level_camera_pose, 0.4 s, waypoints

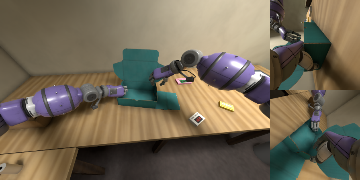R 135 367 406, 3 95 30, -99 0 11, 30, tips 15 24 125, 21 69 125, 4 69 126, -13 70 122. L -91 443 415, 11 64 76, -99 8 8, 12, tips 15 -33 125, 21 -60 125, 4 -60 126, -13 -61 122. Base. Head 0 46. Camera 475, 0 72 69, 100 0 0
R534592351503595530401500511030t500500500i500500500m500500500r500500500 L477611354511564576401508508012t500500500i500500500m500500500r500500500 B500500500 E500500

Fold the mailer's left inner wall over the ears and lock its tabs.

R534594352503596529401500511029t500502500i500499500r500497500 L477613354511563577401508508012
